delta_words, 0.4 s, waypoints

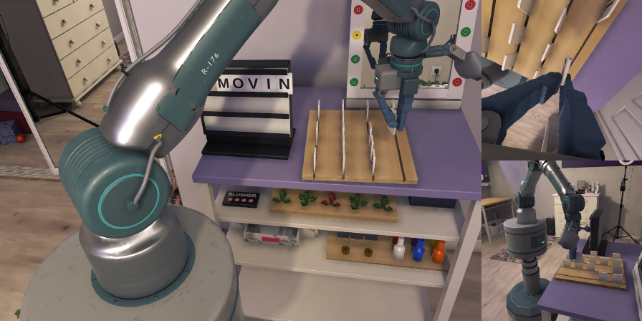R 320 520 813, 0 100 0, 100 0 2, 3. Camera 638, -6 58 81, 99 11 0

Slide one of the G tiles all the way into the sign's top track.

R left 46 up 47 away 22 ccw 25 close 3
